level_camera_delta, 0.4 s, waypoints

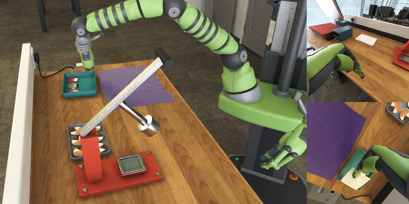R -304 620 1349, -21 59 78, 16 80 -57, 0, tips 16 34 146, 15 49 145, 7 35 70. L 325 616 685, -53 82 22, 39 0 92, 6, tips 17 -26 146, 15 -61 144, 6 -34 82. Camera 1634, 0 52 85, 100 0 0

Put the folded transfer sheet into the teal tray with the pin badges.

R478544533493503499500t499511499i502488495m501501497 L500500500500500500499t499506498i500500500m500500500
